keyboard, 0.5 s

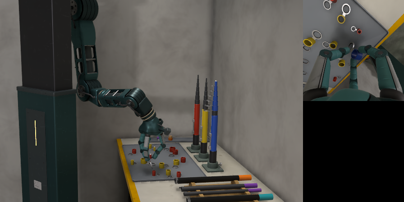R -2 479 1479, -5 100 -1, -97 -5 -22, 28, tips 0 -20 151, 20 12 152, -20 12 152. Base. Camera 548, 0 17 99, 100 -1 0

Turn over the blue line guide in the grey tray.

> a3 f4 s1 k6 j27 x15
